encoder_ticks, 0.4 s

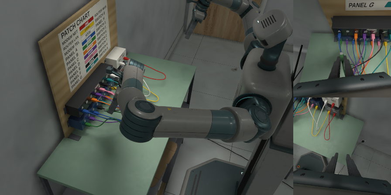R joints 100 83 -69 127 -79 98 -150, 453 -436 270, 30 8 -95, 26 -97 0, 34. L joints 116 39 -112 115 -99 75 -92, 640 206 187, 40 8 -91, 19 -98 0, 14. Torso joints 633. Base. Camera 211 977 1054, 24 -70 -67, -94 -34 2
3182,2997,1265,3490,1147,3164,346,34,3362,2493,776,3357,920,2905,997,14,633,0,0,2048

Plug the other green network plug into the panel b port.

3182,2997,1265,3491,1148,3164,346,34,3307,2457,795,3208,926,2827,775,0,633,0,0,2048
